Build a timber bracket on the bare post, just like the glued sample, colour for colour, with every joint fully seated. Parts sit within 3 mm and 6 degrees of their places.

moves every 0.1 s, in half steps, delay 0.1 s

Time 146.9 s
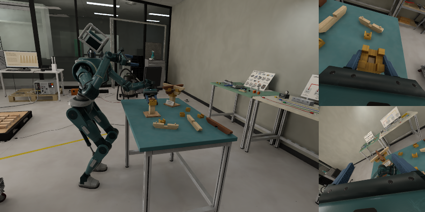C518 R457530613581513557547543423110e397575530 L493610601524559423404500470058e428598693

hold
L500504500500502500515
hold
L500502500500500500500
hold
R507508490497502500460 L497492508
R519524472494506501460 L493480522
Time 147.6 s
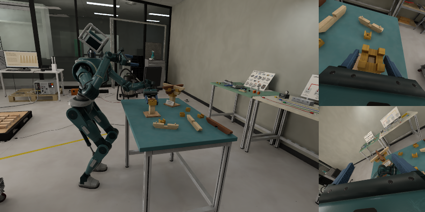C518 R457531613581513557547543423110e397575529 L493611601524559423404500471073e428598694

R532542451490508503460 L489464544
R541556436489512504460 L486454565e502512547
R550566427486514505460 L487452580500500500477e499512557
R552570424485514504500 L490458593500498500500e496512565
R551572423486514505500 L494464601e495510569
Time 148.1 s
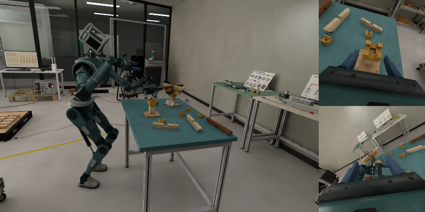C518 R467544598586521547538536415068e381577524 L490600616524559423405501470068e428601707

R548576423485514506500 L494470604499498502500e493508570
R547578428485514506500 L496474605e490504570
R545580431485516506500 L498474606500498500500e488502569
R542584434487516508500 L498474606500498500500e488500566
R541588436486516509500 L496474605e486496565
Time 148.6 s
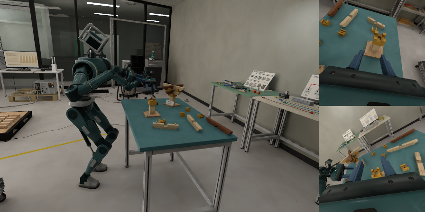C518 R478562580589530534527527407051e374578523 L489593641526558423405500468050e426602722

R539590439486516509500 L496472605500498500500e485494564
R537592441486516509500 L499474604e484492561
R536594442487516510500 L499474604499498502500e482490557
R535596444486516512500 L496474605499498502500
R534596445486516512500 L496474605500498500500
